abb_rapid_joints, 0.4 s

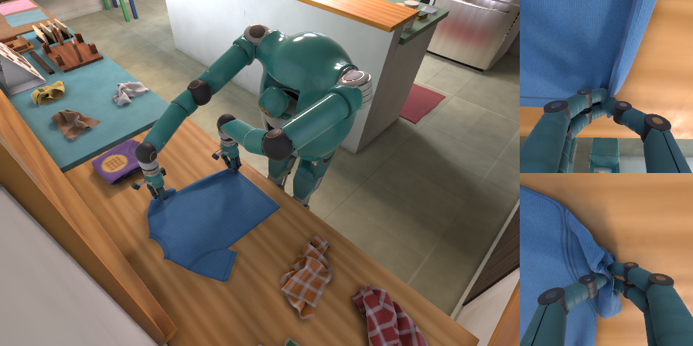R joints 81 15 -71 21 -98 73 -72, 624 -136 795, 5 1 -100, 5 -100 -1, 0, tips 0 -6 140, 12 9 143, -12 9 143. L joints 89 18 -93 98 -102 71 12, 328 -66 810, 1 -1 -100, 3 -100 1, 0, tips 0 5 142, 12 -6 144, -12 -7 145. Torso joints 486. Base. Camera 820 680 1761, -44 -50 -74, -75 66 0
T_ROB_R: MoveAbsJ [81.1,15.2,-70.8,20.6,-97.8,72.9,-72.4], vmax, fine, tool0;
T_ROB_R: g_MoveTo 0.0;
T_ROB_R: Set_thumb [0.0,-6.1,139.9];
T_ROB_R: Set_index [11.5,8.7,143.0];
T_ROB_R: Set_middle [-11.5,8.6,143.3];
T_ROB_L: MoveAbsJ [89.1,18.4,-92.8,98.0,-101.5,70.7,11.8], vmax, fine, tool0;
T_ROB_L: g_MoveTo 0.0;
T_ROB_L: Set_thumb [0.0,4.6,141.6];
T_ROB_L: Set_index [11.5,-6.4,144.5];
T_ROB_L: Set_middle [-11.5,-6.9,144.6];
Set_torso [486.3];
Set_base [0.0,0.0,0.0];

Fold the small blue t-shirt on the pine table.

T_ROB_R: MoveAbsJ [81.5,12.8,-70.4,15.5,-97.4,72.3,-75.2], vmax, fine, tool0;
T_ROB_R: g_MoveTo 5.0;
T_ROB_R: Set_thumb [0.0,-10.7,143.5];
T_ROB_R: Set_index [11.5,11.8,145.4];
T_ROB_R: Set_middle [-11.5,10.6,145.9];
T_ROB_L: MoveAbsJ [89.0,18.4,-92.9,97.8,-101.5,70.7,11.7], vmax, fine, tool0;
T_ROB_L: Set_thumb [0.0,-15.4,129.3];
T_ROB_L: Set_index [11.5,10.9,135.7];
T_ROB_L: Set_middle [-11.5,11.1,135.4];
Set_base [-0.1,0.2,0.0];
